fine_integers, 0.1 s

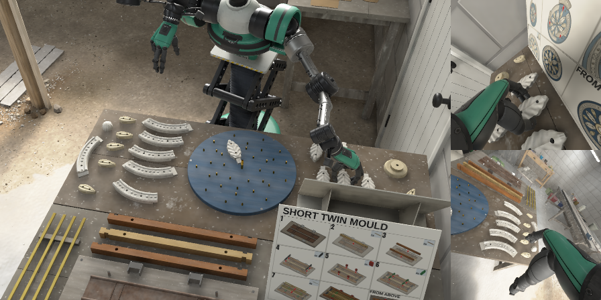R 502 -63 245, 0 0 -100, 100 0 0, 96, tips 15 -12 123, 23 106 124, 6 106 125, -10 40 66, -21 39 60. L 527 654 27, 0 0 -100, 38 -92 0, 43, tips 15 -18 124, 24 -75 126, 7 -75 125, -10 -40 64, -21 -39 57. Base. Camera 1656 787 1309, -60 -32 -73, -48 88 1
50217,-6286,24545,-22210,-22212,17,9600,1505,-1229,12298,2323,10552,12429,610,10630,12534,-973,4019,6633,-2106,3889,6001,52686,65389,2685,-30801,-6127,-69,4272,1517,-1758,12443,2382,-7541,12567,664,-7520,12523,-985,-4000,6369,-2096,-3875,5691,0,0,0

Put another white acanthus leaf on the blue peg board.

50185,-6326,24586,-22213,-22216,7,9600,1492,-1200,12307,2262,10562,12425,543,10631,12533,-978,4042,6616,-2046,3815,6040,53177,64063,6735,-30953,-5319,-64,2772,1617,-3558,12044,2282,-6541,12367,564,-6520,12223,-985,-4000,6069,-1996,-3975,5391,1,2,0
